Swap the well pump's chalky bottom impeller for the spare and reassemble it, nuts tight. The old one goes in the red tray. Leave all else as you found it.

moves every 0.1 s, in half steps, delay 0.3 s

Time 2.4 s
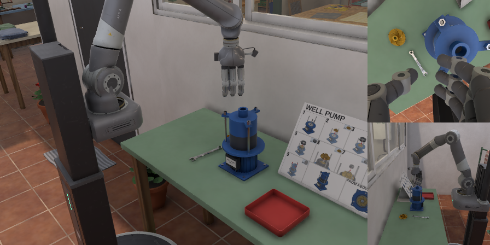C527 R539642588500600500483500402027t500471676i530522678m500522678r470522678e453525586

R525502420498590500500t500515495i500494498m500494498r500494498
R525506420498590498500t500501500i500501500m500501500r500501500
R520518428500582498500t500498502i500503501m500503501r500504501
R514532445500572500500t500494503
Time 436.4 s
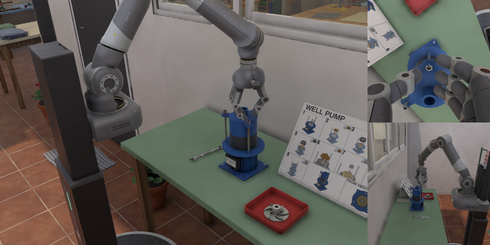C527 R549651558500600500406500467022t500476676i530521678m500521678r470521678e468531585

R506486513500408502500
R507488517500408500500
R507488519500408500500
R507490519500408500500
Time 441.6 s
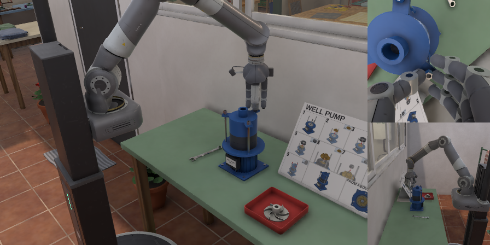C527 R560659587500600500550500586009t500483675i530511676m500515679r470511676e479537570

R500500500500608498500
R500500500500606498500
R500500502500606500500
R500500500500608500500
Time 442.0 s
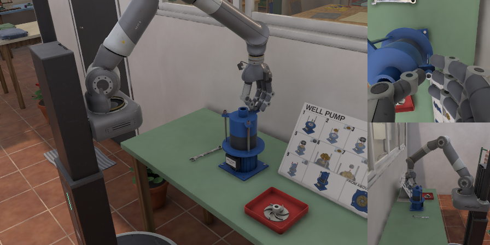C527 R560659587500600500598500521009t500483675i530511676m500515679r470511676e478536577

R500500500500606500500
R500500500500606500500
R500500500500608500500
R500500500500608500500
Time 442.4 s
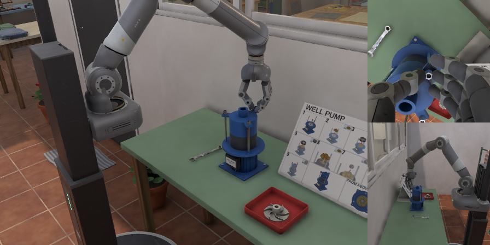C527 R560659587500600500582500443009t500483675i530511676m500515679r470511676e477537584

R500500500500606500500
R500500500500608500500
R500500500500608500500
R500500500500606500500
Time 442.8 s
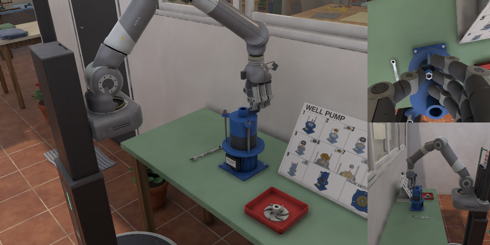C527 R560659587500600500524500403009t500483675i530511676m500515679r470511676e476539591

R500500500500606498500
R500500500500608500500e495514535
R500500500500600500500
R500500500500562500500
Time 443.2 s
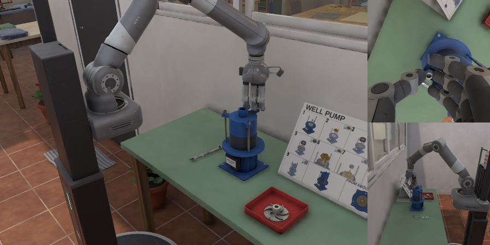C527 R560659587500600500445500416009t500483675i530511676m500515679r470510676e475542600

hold
hold
hold
Rt500503499m500496499
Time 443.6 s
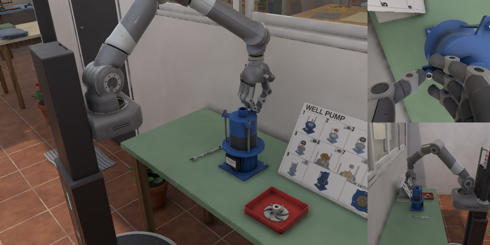C527 R560659587500600500408500461009t500483675i530511676m500515679r470510676e474544604

R500498500500494500500t500499500m500499500
R500496500500484500500t500498500i500502500m500502500r500502500
R500494500500468500500t500497500i500503500m500503500r500503500
R500492500500438500500t500497500i500504500m500504499r500504500
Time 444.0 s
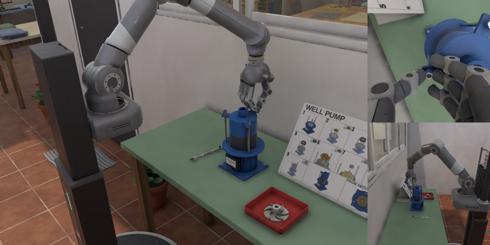C527 R560659587500600500409500458010t500482675i530511676m500516679r470510676e474544604

R500492500500410500500t500498500
R500494498500398500500i500504501r500505501
R500496500500396500500t500499500i500504501r500505501
R500500500500396500500i500504501
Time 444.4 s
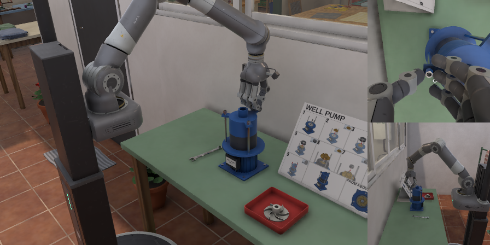C527 R560658587500600500444500417017t500480675i530514676m500520679r470514676e474541599

R500500500500396500500i500503501r500504501
R498500500500396500500t500499500r500503501
R500500500500396500500
R500500500500396500500m500499499
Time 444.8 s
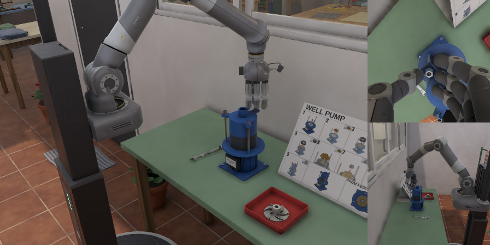C527 R560657587500600500510500401018t500479675i530518677m500520679r470518677e475538591

R500500500500396500500i500501500
R500498500500398500500
R500498500500398500500
R500500500500396502500
